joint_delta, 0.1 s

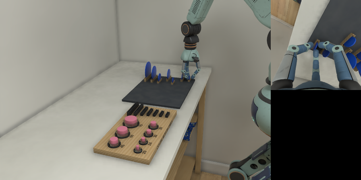R joints 29 30 113 9 29 -37, 371 -225 35, 0 0 -100, 100 0 0, 16, tips 0 -16 147, 14 8 146, -14 8 147. Torso joints 256. Base. Camera 122 1093 504, 36 -85 -38, -93 -38 -4

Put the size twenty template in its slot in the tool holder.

R500500500500499500498t500502500i498499500m502498500
